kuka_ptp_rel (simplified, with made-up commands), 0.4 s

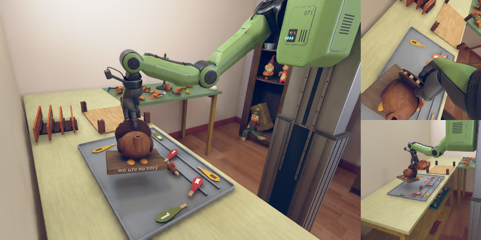R joints 43 7 62 -108 84, 607 -211 192, -6 54 -84, -1 -84 -54, 16, tips 16 31 123, 23 62 125, 7 60 124, -10 43 56. Torso joints 829. Base. Camera 796 454 495, -46 -81 -37, -88 47 6

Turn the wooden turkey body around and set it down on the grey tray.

PTP_REL {A1 2.26, A2 0.94, A3 -2.07, A4 3.51, A5 -22.09}
GRIP(0.4)
